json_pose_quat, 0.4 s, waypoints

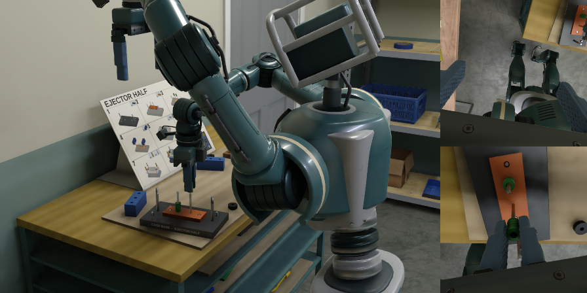R 418 -34 124, 0 0 -100, 24 -97 0, 15. L 347 231 496, 0 0 -100, 0 -100 0, 110. Base. Camera -332 1073 713, 48 -81 -34, -86 -51 0
{"right": {"position": [0.418, -0.034, 0.124], "rotation": [0.002, 0.993, 0.119, -0.001], "gripper": 0.015}, "left": {"position": [0.347, 0.231, 0.496], "rotation": [0.000, 1.000, 0.001, 0.000], "gripper": 0.110}, "base": [0.000, 0.000, 0.000]}

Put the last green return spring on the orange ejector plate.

{"right": {"position": [0.418, -0.034, 0.101], "rotation": [0.001, 0.993, 0.119, 0.000], "gripper": 0.011}}
